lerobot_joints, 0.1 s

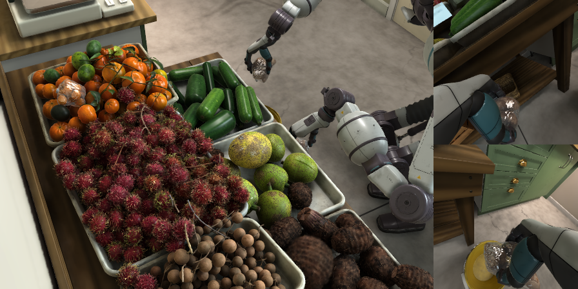R joints 105 67 -90 115 -130 68 -89, 679 -325 590, -17 22 -96, 83 -50 -26, 56, tips 21 23 153, 30 98 154, 6 102 154. L joints 61 43 -58 134 6 -99 83, 553 122 563, -1 -4 -100, -95 -33 2, 63, tips 21 -17 153, 30 -98 154, 6 -101 154. Torso joints 238. Camera 879 1420 1907, 0 -70 -72, -100 0 0
{"right_j1.pos": 105.1, "right_j2.pos": 66.8, "right_j3.pos": -89.9, "right_j4.pos": 114.7, "right_j5.pos": -130.3, "right_j6.pos": 68.2, "right_j7.pos": -89.0, "right_grip.pos": 47, "right_thumb_x.pos": 21.3, "right_thumb_y.pos": 23.5, "right_thumb_z.pos": 152.7, "right_index_x.pos": 29.6, "right_index_y.pos": 98.0, "right_index_z.pos": 154.2, "right_middle_x.pos": 5.9, "right_middle_y.pos": 102.4, "right_middle_z.pos": 153.7, "left_j1.pos": 61.0, "left_j2.pos": 43.0, "left_j3.pos": -57.6, "left_j4.pos": 133.6, "left_j5.pos": 6.5, "left_j6.pos": -99.1, "left_j7.pos": 82.9, "left_grip.pos": 53, "left_thumb_x.pos": 21.5, "left_thumb_y.pos": -16.7, "left_thumb_z.pos": 153.2, "left_index_x.pos": 29.6, "left_index_y.pos": -98.5, "left_index_z.pos": 154.4, "left_middle_x.pos": 5.6, "left_middle_y.pos": -101.0, "left_middle_z.pos": 154.3, "t1.pos": 237.8}

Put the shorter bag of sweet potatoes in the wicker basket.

{"right_j1.pos": 104.1, "right_j2.pos": 67.4, "right_j3.pos": -86.6, "right_j4.pos": 115.8, "right_j5.pos": -130.1, "right_j6.pos": 69.8, "right_j7.pos": -89.8, "right_grip.pos": 35, "right_thumb_x.pos": 23.3, "right_thumb_y.pos": 43.2, "right_thumb_z.pos": 149.0, "right_index_x.pos": 29.8, "right_index_y.pos": 80.9, "right_index_z.pos": 151.7, "right_middle_x.pos": 6.1, "right_middle_y.pos": 96.6, "right_middle_z.pos": 152.4, "left_j1.pos": 59.7, "left_j2.pos": 42.0, "left_j3.pos": -55.0, "left_j4.pos": 134.7, "left_j5.pos": 5.3, "left_j6.pos": -100.1, "left_j7.pos": 80.9, "left_grip.pos": 40, "left_thumb_x.pos": 22.1, "left_thumb_y.pos": -40.0, "left_thumb_z.pos": 149.4, "left_index_x.pos": 29.8, "left_index_y.pos": -83.7, "left_index_z.pos": 152.5, "left_middle_x.pos": 5.6, "left_middle_y.pos": -94.1, "left_middle_z.pos": 153.1, "t1.pos": 213.3}
